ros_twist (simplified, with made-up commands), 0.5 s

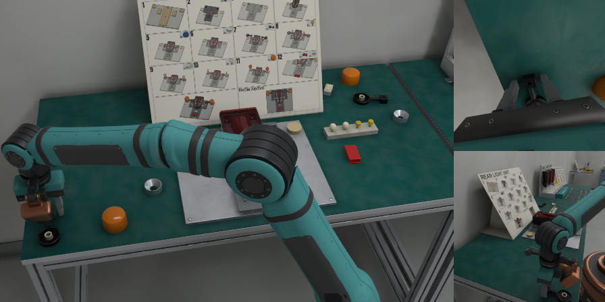R 486 720 22, 0 0 -100, -3 -100 0, 46. Base. Camera -447 483 1035, 71 -17 -68, -23 -97 1

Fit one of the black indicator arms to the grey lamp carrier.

twist: {linear: {x: -0.001, y: 0.000, z: -0.002}, angular: {x: 0.00, y: 0.00, z: 0.00}}
gripper: {position: 0.000}
cmd_vel: {linear: {x: 0.000, y: 0.000}, angular: {z: 0.000}}
